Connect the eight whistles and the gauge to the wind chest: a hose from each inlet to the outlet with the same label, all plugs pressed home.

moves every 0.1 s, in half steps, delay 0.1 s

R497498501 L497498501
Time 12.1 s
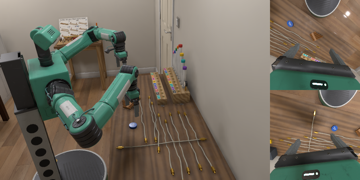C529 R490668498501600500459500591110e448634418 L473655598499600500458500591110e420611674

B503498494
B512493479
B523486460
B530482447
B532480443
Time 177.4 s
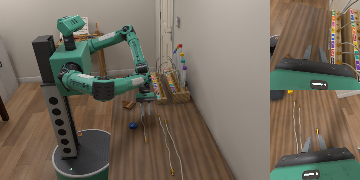C529 R509696522502577436400500497026e458626484 L504696630497576564600500504026e484614676

R497498501 B499480500
B499467500
B498455500
B498446500
B497439500
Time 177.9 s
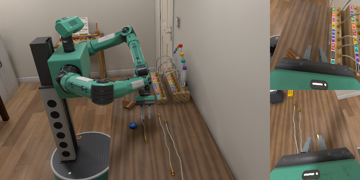C529 R509695511502577436400500497026e457626472 L504696618497577564600500504026e484614664

B497435500
B497432500
B498433500
B498436500
B498442500
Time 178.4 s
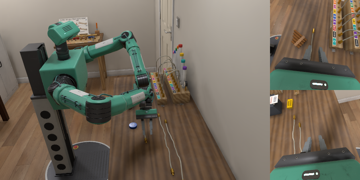C529 R509696476502577436400500497026e457626438 L504696584497576565600500504026e484614630

B498449500
B498459500
B499470500
B499482500
hold
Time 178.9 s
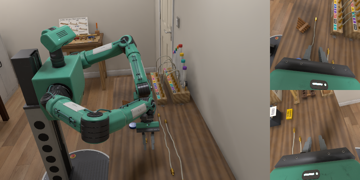C529 R509696452502577436400500497026e458626414 L504696559497576565600500504026e484614606

hold
hold
hold
hold
hold
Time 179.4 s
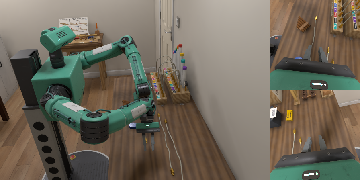C529 R509695451502577436400500497026e458626412 L504696558497577564600500505026e484614604

hold
hold
R516510504 L516512504
R538524504 L537528504
R564542507498500499500 L561548505502500501500
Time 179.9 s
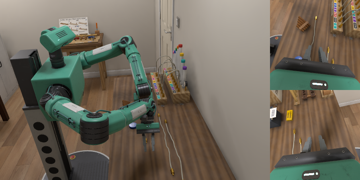C529 R510696450502577436400500497026e458627413 L505696558497576564600500504026e484615604

R578550510 L573558507
R576554511497498501500 L571562506e510558469
R568554509 L564560507501498498500e505554469
R553552508 L552554505
R542548506e534524538 L541548504
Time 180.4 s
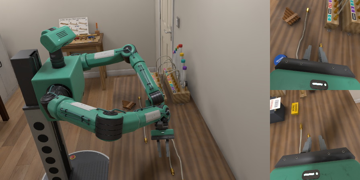C529 R529709452501576435400499497026e470633423 L523711559496575565600501505026e486628598

R531540505 L530542503
R522532505 L523534503
R512518504 L512520504
R504504502
hold
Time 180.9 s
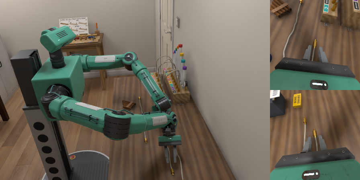C529 R537719453502576435400499497026e476638429 L531722560496575566600500506026e487637594

hold
hold
hold
R498510483494500499500 L497510519504500500500
R498522465489500499500 L496522534511500501500
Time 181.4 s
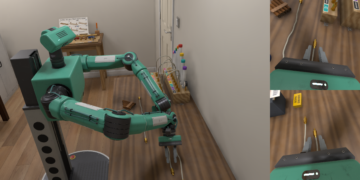C529 R537720453502576435400500497026e476638429 L531722560497575566600500506026e487637594

R498528465489500499500 L495528536511500501500
R500522475494498499500 L496526525507500499500
R498520487496498500500 L497522514
R497518496 L497518505
L498512504
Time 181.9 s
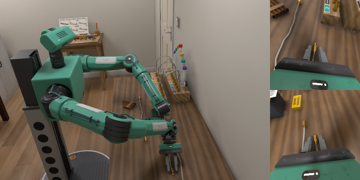C529 R537727446503571429400500496026e475641429 L530729566496571571600500506026e488642595

R499502502500500500474 L499504502500500500474
hold
R497502501500500500500
hold
hold
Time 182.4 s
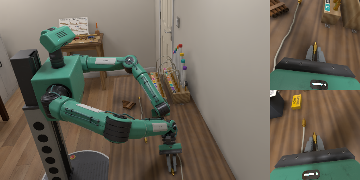C529 R537727446503570429400500496015e476642430 L530729566496570571600500506015e487643594

hold
R498492504511500501500 L500494500491500500500e502488505
R498480508522500501500 L499484497482500500500
R498462512536500501500 L498468495472500497500
R495446518546500502500 L496456491463500496500
R497438519553502503500 L498444490456500497500
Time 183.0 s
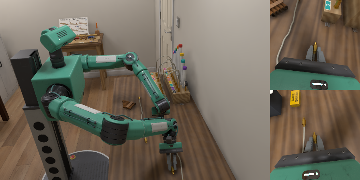C529 R537724447503580440400500496015e472640424 L530727565497578563600500505015e488638600

R497436523555502502500e451484451 L498442487451500499500
R496438541556506498500e457488461 L498440487449500498500e493466594
R491442563553510494500e468494471 L494438490452498497500e486468595
R486454595544518489500e486500488 L483432507455492492500e480470607
R483466618534526486500e504502502 L470434527458484489500e469470619
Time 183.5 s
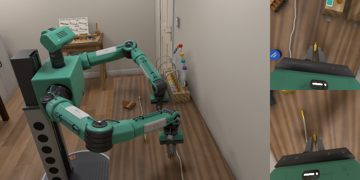C529 R536709456502599484400502500015e460636412 L530712562499597526600499506015e486627624

R482474633527532487500e516504513 L458434550465476486500
R481478635525532486500e525500522 L451438567470470484500
R479480634524532485500e527496526 L456448579473466483500
R481480630524532485500 L468460590475466482500
R483480631524532485500 L483470600475466482500
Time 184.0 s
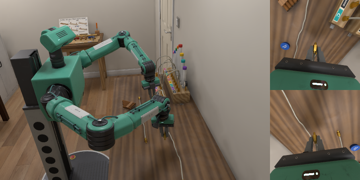C529 R532702488514599508405512528015e462635415 L520696574511599496595490529015e474618657

R481480630524532485500 L494478605475468482500
R481480630524532485500e544498550 L501484609475468482500e412528607
R483478631524532485500e548494559 L503484610475468482500e405528599
R484478629524532485500e550496567 L502484607477468483500e400530590
R483480627524532485500 L503484606477468483500e400538578
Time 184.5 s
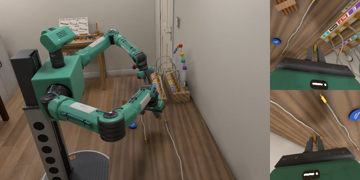C529 R528697522531592521418515556015e473635426 L519690601531593480580486559015e450622688

R483478627524532485500 L503482606475468482500e395542569
R484478625524534485500 L504482608475470482500e393542561
R482478624524534485500 L504482608477470483500e400542549
R482478624524532485500 L502482607477468483500e399540541
R486478621524532485500 L502482598477470483500e413536528
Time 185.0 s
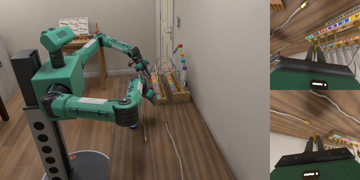C529 R523692556550582528440510580015e486635449 L520686630551582473558491581015e422633706

R485478614524530485500 L502482587482474483500
R487482588518524487500 L502486564486480488500
R491486561514516491500 L501490541490486493500
R496492529 L500494518
R496498507503502499500
